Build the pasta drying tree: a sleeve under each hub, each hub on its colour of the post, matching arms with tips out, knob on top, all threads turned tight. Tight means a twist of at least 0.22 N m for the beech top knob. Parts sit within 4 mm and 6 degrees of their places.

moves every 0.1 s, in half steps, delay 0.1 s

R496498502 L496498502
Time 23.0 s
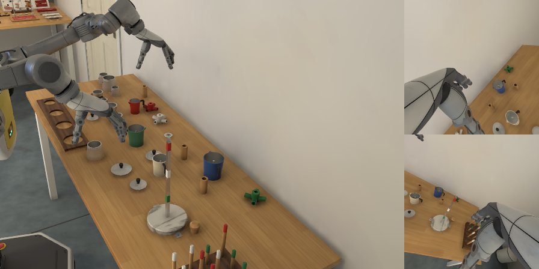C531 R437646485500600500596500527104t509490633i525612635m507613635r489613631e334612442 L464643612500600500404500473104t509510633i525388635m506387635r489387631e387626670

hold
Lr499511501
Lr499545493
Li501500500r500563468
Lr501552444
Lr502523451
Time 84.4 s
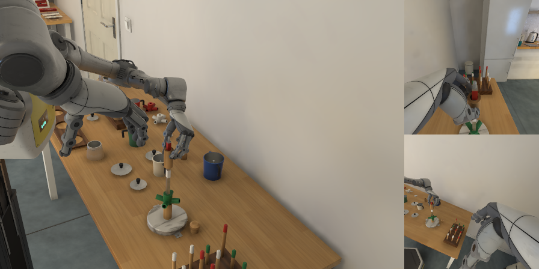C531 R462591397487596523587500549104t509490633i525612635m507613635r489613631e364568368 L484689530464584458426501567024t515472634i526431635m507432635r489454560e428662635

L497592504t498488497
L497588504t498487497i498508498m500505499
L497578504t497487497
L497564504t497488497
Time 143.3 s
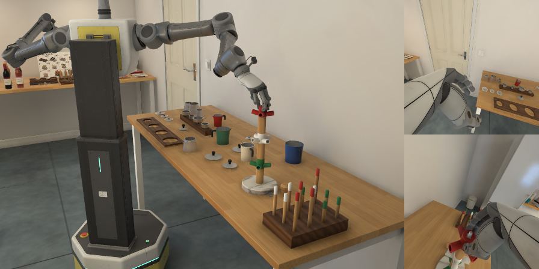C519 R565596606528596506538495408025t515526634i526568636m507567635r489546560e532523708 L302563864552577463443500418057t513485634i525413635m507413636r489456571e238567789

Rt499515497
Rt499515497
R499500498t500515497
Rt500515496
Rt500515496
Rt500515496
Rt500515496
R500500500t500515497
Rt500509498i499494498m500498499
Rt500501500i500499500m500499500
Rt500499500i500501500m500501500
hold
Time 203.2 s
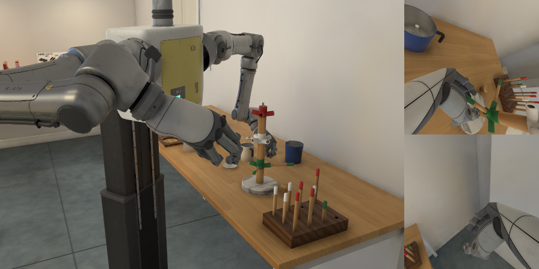C519 R511563405538577552580501440030t515528634i525573636m507574635r489543572e389540415 L575654634471524407422438508030t515473634i526427635m507426635r489457570e559543675

L516490549500502500500
L523484557503512493500
L527478544504524485500
L535470510503534476500
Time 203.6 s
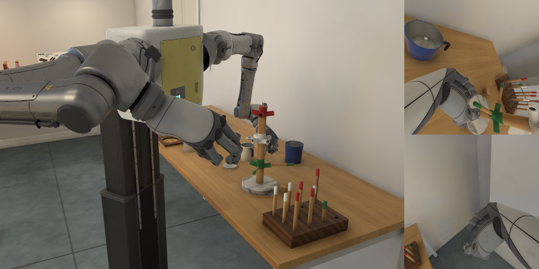C519 R511563405538577552580501440030t515528634i525573636m507574635r489543572e389540415 L579652643467526409421440512030t515473634i526427635m507426635r489457571e559543676

L540464474503540472500
L544456440502542467500
L547450419501542466500
L547448401501542466500
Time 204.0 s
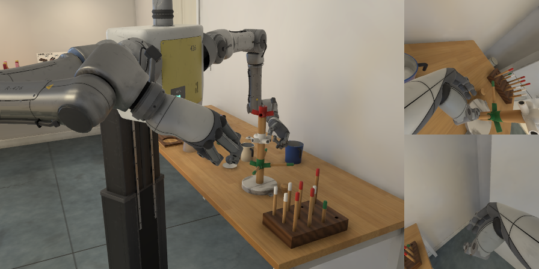C519 R511563405538577552580501440030t515528634i525573636m507574635r489543572e389540415 L587645637449537422416457534030t515473634i526427635m507426635r489457571e562538674

L548448391502540467500
L545450386501536468500
L543452383499534469500
L539456381499534469500e526490481
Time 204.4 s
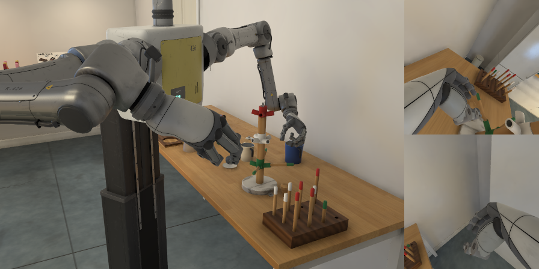C519 R511563405538577552580501440030t515528634i525573636m507574635r489543572e389540415 L596635615440551438421475556030t515473634i526427635m507426635r489457571e566531671

L536460380499532469500
L531464376499532469500
L526468377499532469500
L524470374498532468500
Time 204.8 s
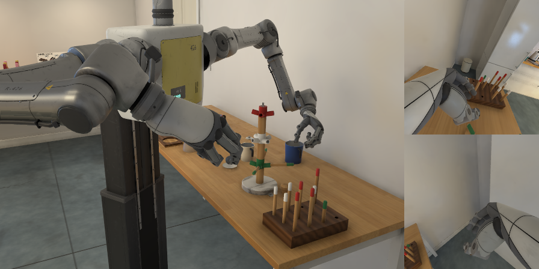C519 R511563405538577552580501440030t515528634i525573636m507574635r489543572e389540415 L604628591439565453433491574030t515473634i526427635m507426635r489457571e571531667

L520474374500532467500
L514480373500532467500
L510486371500534467500
L504494372500536464500
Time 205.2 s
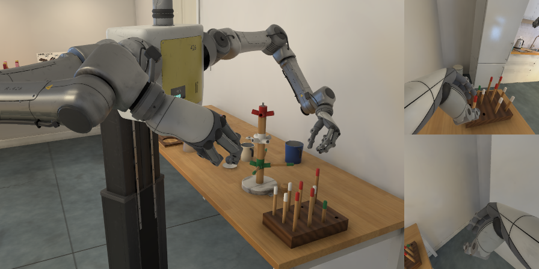C519 R511563405538577552580501440030t515528634i525573636m507574635r489543572e389540415 L609624565447578467452504588030t515473634i526427635m507426635r489457571e581536660

L499502379501538461500
L491510386502540463500
L486518396502540463500
L483528408502538463500
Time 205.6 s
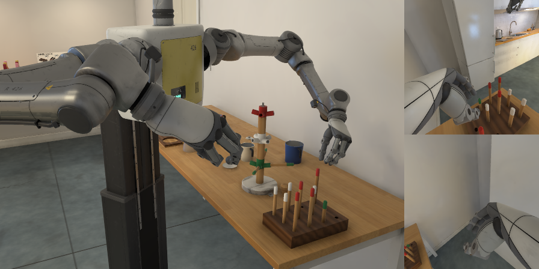C519 R511563405538577552580501440030t515528634i525573636m507574635r489543572e389540415 L610627540461590482481512597030t515473634i526427635m507426635r489457571e593542644

L481536421505538463500
L479544435506540465500
L479550449506540465500
L481552467508536468500
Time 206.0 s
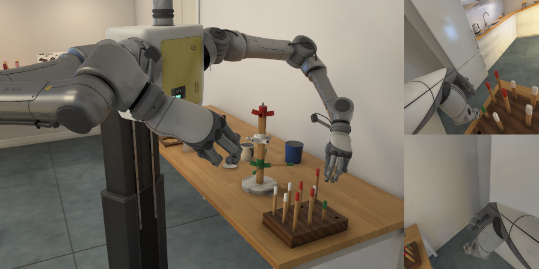C519 R511563405538577552580501440030t515528634i525573636m507574635r489543572e389540415 L607635525482598493512509599030t515473634i526427635m507426635r489457571e602545626

L488546482507530474500
L493534493504522481500
L496524501504514488500
L497512502503506493500
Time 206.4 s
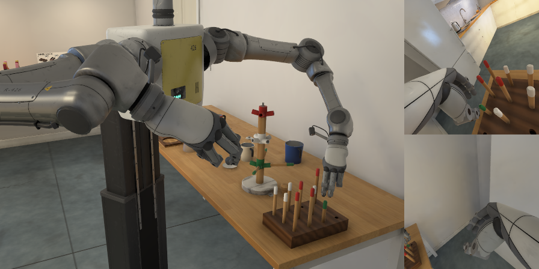C519 R511563405538577552580501440030t515528634i525573636m507574635r489543572e389540415 L605644521498600499532501595030t515473634i526427635m507426635r489457571e606547615

hold
L499498503500500500500
L499498503
hold
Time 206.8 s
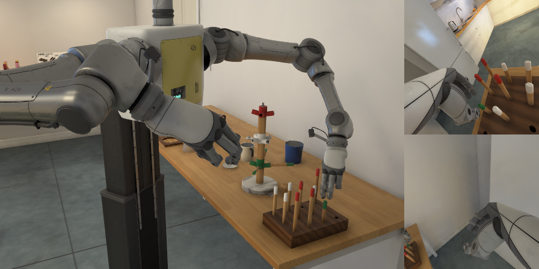C519 R511563405538577552580501440030t515528634i525573636m507574635r489543572e389540416 L606645521500600500534500594030t515473634i526427635m507426635r489457571e607547613

hold
L497524502t500498500i500502500m500501500
L497548502501502502500t501495500i500505500m500505500
L497556502i500505500
L499548503t501496500i500505500m500505500
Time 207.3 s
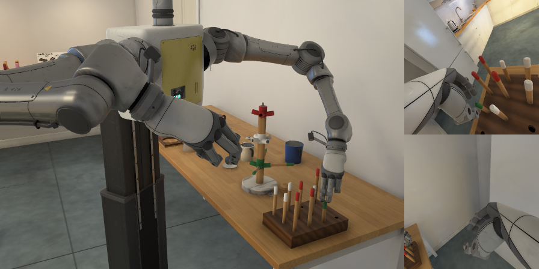C519 R511563405538577552580501440030t515528634i525573636m507574635r489543572e389540415 L605650521499600501534499594027t515471634i526429635m507428635r489457571e606551612

L498530501t500497500i500505500m500505500
Lt500497500i500505500m500505500
Lt500497500i500505500m500505500
Lt501497500i500506500m500505500
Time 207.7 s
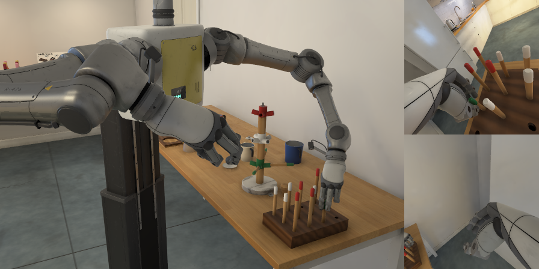C519 R511563405538577552580501440030t515528634i525573636m507574635r489543572e389540415 L605657521499600501535499594015t516466634i526435636m507435635r489457571e605557611

L499500503t501496500i500506500m500505500
Li500506500m500505500
L499496503t501496501i500505500m500505500
L499476503t500497499i499502499m500501499
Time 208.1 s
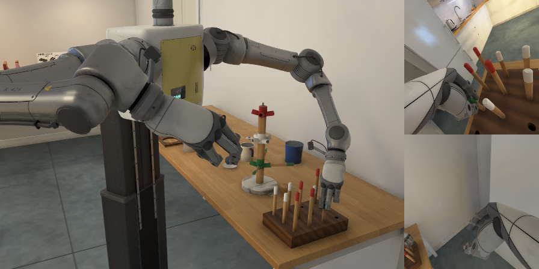C519 R511563405538577552580501440030t515528634i525573636m507574635r489543572e389540415 L605657521499600501535499594006t516463634i526442636m507440636r489457571e605557611

L499452503t501491497i498503498m500503498r500500498
L499422503t501486494i498505497m500505496r500500497
L498404501t501487495m500506496r500500497
L500394500t501487496i499508497m499508497r500500497
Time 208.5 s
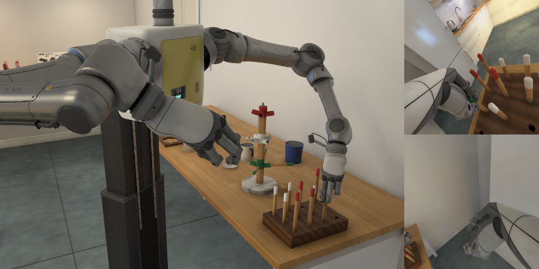C519 R511563405538577552580501440030t515528634i525573636m507574635r489543572e389540415 L605649521500600501535499594004t517461634i525442636m507441635r489457569e606550613

L497392502t501488496m499508497r500500497
L487392509t501488496r500500497
L473398518t501488496m500506497r500499497
L459404525t501488496r500499497
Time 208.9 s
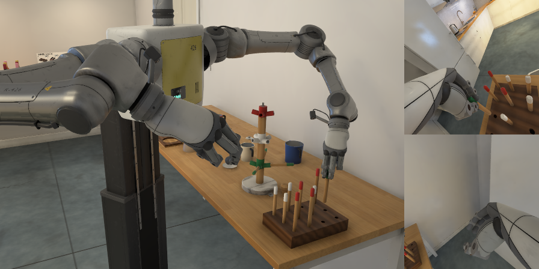C519 R511563405538577552580501440030t515528634i525573636m507574635r489543572e389540415 L604627521500600501534499594002t517461633i527444635m506442635r489457565e607533616

L447410533t501488496r500499497
L442412539t501488496
L443414540t501488496r500499498
L448422537t500488496
